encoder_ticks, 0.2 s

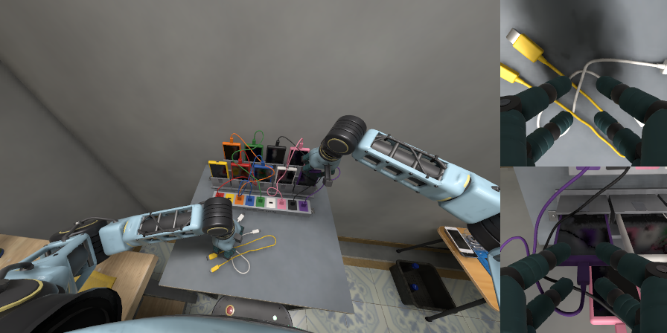R joints 74 45 -75 106 62 -86 -31, 537 -163 182, 35 0 -94, -1 100 0, 20, tips 19 -18 131, 19 18 131, -19 18 131, -19 -18 131. L joints 32 40 -67 132 43 -99 -121, 301 95 49, 6 -3 -100, 95 -30 7, 20, tips 19 18 131, 19 -18 131, -19 -18 131, -19 18 131. Torso joints 744. Base. Camera 132 9 622, 66 8 -75, 13 -99 0
2887,2557,1197,3256,2754,1073,1691,20,19,-18,131,19,18,131,-19,18,131,-19,-18,131,2415,2506,1280,3545,2533,920,676,20,19,18,131,19,-18,131,-19,-18,131,-19,18,131,744,0,0,2048

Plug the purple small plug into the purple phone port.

2888,2560,1199,3265,2755,1069,1696,21,19,-19,131,19,18,131,-19,21,132,-19,-21,132,2450,2571,1241,3603,2456,1030,499,20,19,18,131,19,-19,131,-19,-18,131,-19,19,131,744,0,0,2048
